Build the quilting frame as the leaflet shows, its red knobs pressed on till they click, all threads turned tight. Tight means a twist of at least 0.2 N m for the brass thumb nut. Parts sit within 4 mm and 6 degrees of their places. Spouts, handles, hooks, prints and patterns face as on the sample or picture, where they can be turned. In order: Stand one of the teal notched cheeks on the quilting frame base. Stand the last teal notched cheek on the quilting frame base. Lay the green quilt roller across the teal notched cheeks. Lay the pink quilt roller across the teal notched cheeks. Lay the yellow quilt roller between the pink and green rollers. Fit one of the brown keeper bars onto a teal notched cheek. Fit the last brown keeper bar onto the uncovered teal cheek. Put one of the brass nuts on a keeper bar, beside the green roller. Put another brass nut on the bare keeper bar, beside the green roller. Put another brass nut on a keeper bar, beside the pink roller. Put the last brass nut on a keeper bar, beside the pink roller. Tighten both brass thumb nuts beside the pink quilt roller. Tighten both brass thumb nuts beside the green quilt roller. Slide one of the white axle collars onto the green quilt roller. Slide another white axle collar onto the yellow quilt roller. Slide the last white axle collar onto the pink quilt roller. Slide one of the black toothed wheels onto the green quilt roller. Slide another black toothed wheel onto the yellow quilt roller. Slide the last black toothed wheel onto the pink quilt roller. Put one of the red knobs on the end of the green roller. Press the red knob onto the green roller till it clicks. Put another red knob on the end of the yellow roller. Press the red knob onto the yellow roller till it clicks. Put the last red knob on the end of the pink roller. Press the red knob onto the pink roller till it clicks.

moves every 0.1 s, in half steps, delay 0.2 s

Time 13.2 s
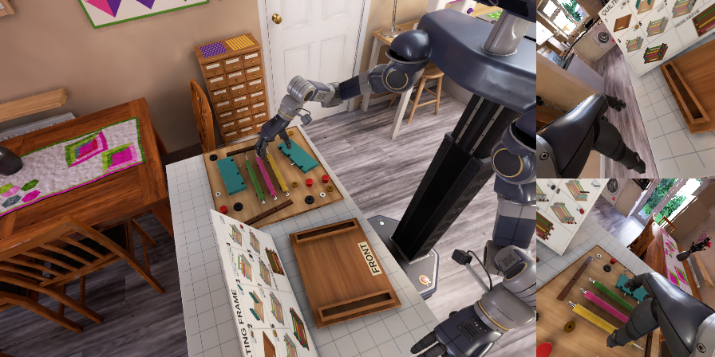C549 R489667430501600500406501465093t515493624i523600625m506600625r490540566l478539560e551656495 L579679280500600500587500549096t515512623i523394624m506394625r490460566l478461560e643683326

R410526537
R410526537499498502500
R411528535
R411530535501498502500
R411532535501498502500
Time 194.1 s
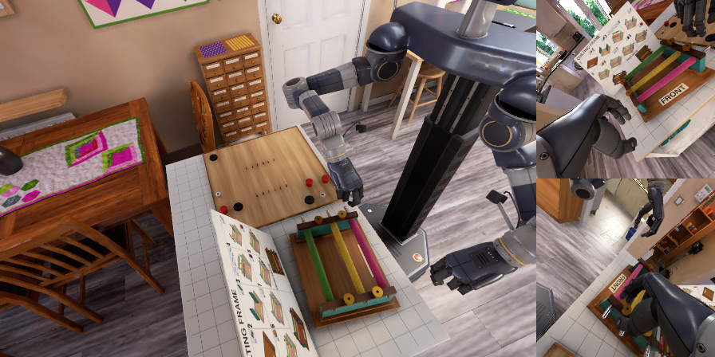C549 R547670375502600500542499409032t515524624i523570626m506570625r490541566l479539560e516636471 L592663309500600500599500517033t515477624i523430625m506430625r490460566l478461560e663669334

hold
hold
hold
hold
hold
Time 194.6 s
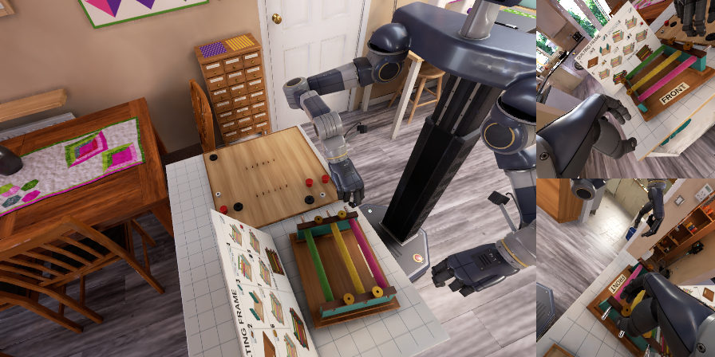C549 R548670375502600500542499409032t515524624i523570626m506570625r490541566l479539560e516636471 L592663309500600500599500517033t515477624i523430625m506430625r490460566l478461560e663669333

R500498500500494500500t500498500i500502500m500502500 L492496498500496500500t500501500i500499500m500498500
R500498500500484500500 L479490497500492500500
R496500498500474500500 L461486490500484500500i500499500
R495502496499468502500 L442482483500476500500
R495502493497466501500 L429482481500470500500
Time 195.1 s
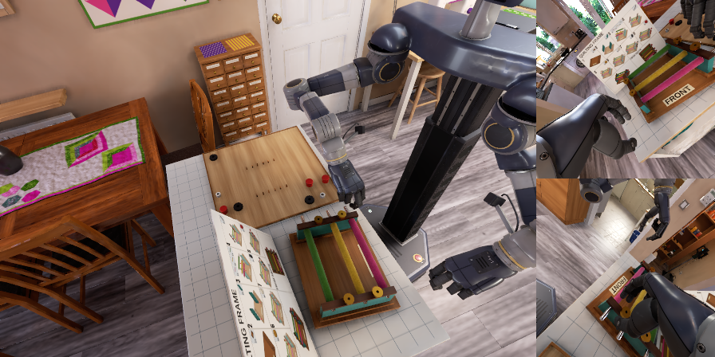C549 R547670374502600501552500414035t515522624i523572626m506572625r490541566l479539560e516636468 L587662307500600500597500523035t515478624i523429625m506428625r490460566l478461560e661667329

R495500493498464499500 L424482483497466501500
R495500493500464500500 L427484487497462501500
R496500494500464500500e500488462 L432486489499462502500e445470467
R496500494499464502500 L438492494499462502500e448472475
R495500496499464502500 L445498498499462502500
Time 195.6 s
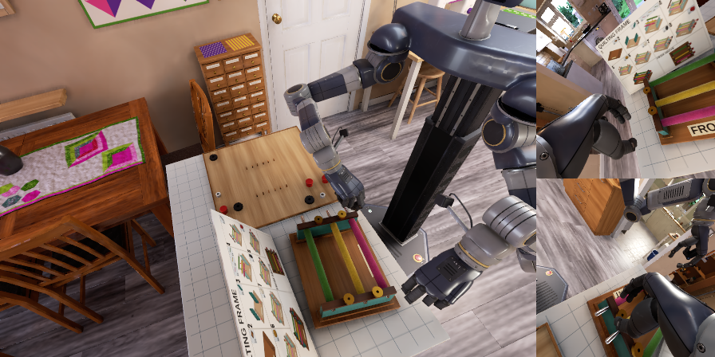C549 R546670372502600500575499434035t515522624i523572626m506572625r490541566l479539560e516637462 L569658302500600500586500550035t515478624i524429625m506428625r490460566l478461560e649661320

R495502496500464500500 L454502502500462500500
R496502494500464500500 L461508508500462500500
R496502494499464502500 L468514511497462501500
R496502494499464502500 L478520514497462501500
R494504495499464502500 L488530521500462500500
